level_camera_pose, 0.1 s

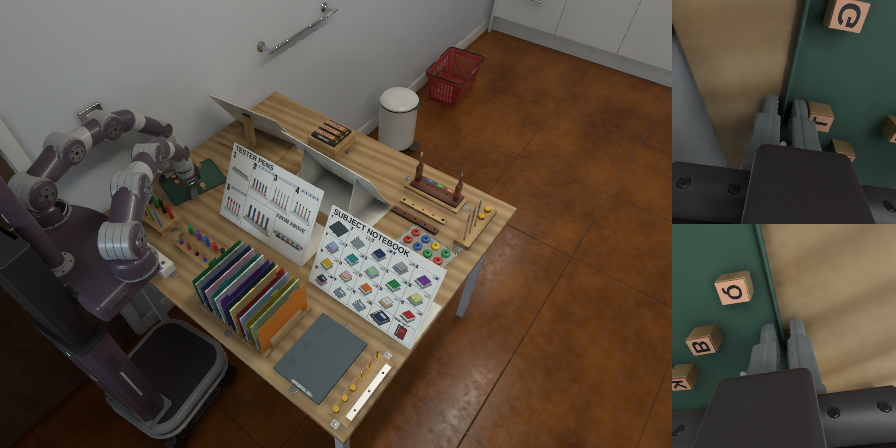R -615 1404 1326, -1 100 0, 58 1 -81, 12. L -707 1403 1467, 1 100 1, 58 0 -81, 13. Base. Camera 1420, -2 77 64, 100 3 0
R346851581499600500558501419012 L323851617501600501558500419013 B500500500

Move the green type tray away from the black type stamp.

R346848582499600500558501419018 L323848617501600501558500419013
